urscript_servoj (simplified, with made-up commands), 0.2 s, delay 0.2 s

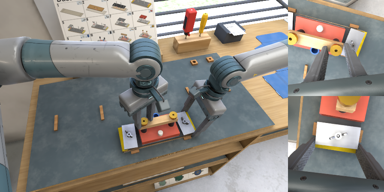R joints 78 44 -103 129 -110 67 -3, 434 -136 36, -1 21 -98, 100 1 -1, 94. L joints 86 24 -95 126 83 -87 125, 436 49 127, 0 1 -100, -38 93 0, 37. Torso joints 767. Base. Camera 161 124 632, 59 -16 -79, -26 -96 0
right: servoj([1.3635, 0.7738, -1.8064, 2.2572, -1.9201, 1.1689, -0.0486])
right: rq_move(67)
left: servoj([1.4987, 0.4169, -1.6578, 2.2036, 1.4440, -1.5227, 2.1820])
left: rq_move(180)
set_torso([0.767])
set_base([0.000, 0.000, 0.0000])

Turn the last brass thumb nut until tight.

right: servoj([1.3590, 0.7725, -1.8091, 2.2528, -1.9268, 1.1660, -0.0512])
right: rq_move(92)
left: servoj([1.4788, 0.4187, -1.6436, 2.1997, 1.4375, -1.5378, 2.5791])
left: rq_move(226)
set_torso([0.770])
set_base([0.000, 0.000, 0.0004])
